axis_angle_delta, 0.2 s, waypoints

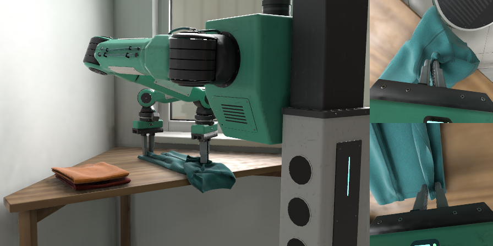R 706 15 31, 0 0 -100, 1 100 0, 17. L 418 -43 43, 0 0 -100, -47 88 0, 6. Base. Camera -809 863 347, 82 -55 -12, -56 -83 1

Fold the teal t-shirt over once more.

right position: 0.0 -0.3 0.0; gripper: 2.9
left position: 0.1 -0.4 -0.1; rotation: -0.10 0.99 -0.03 0.1; gripper: 3.0
base: 0.0 0.0 0.0
